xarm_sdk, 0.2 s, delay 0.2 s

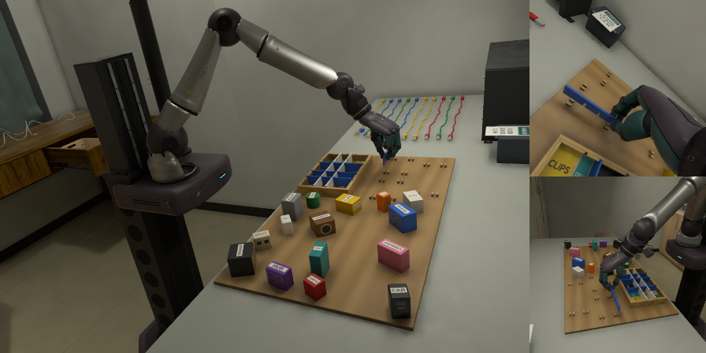R 597 290 847, -1 0 -100, 100 4 -1, 0, tips 15 39 124, 23 54 125, 7 53 125, -10 41 57, -21 39 56. Base. Camera 861 -785 1300, -49 77 -40, 87 47 -17
arm.set_servo_cartesian([596.9, 290.3, 847.4, -179.6, -0.1, 92.0])
arm.set_gripper_position(0)
arm.move_thumb(15.0, 39.4, 123.6)
arm.move_index(23.4, 53.9, 124.8)
arm.move_middle(6.7, 53.2, 125.3)
arm.move_ring(-9.7, 40.9, 57.2)
arm.move_little(-20.6, 38.9, 56.3)
base.move(0.0, 0.0, 0.0)

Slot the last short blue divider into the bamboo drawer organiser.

arm.set_servo_cartesian([565.7, 295.1, 881.9, -179.8, -0.2, 122.1])
arm.set_gripper_position(3)
arm.move_thumb(16.9, 54.5, 118.0)
arm.move_index(22.0, 47.4, 122.1)
arm.move_middle(5.8, 45.3, 121.4)
arm.move_ring(-9.9, 40.6, 57.5)
arm.move_little(-20.0, 38.9, 56.7)
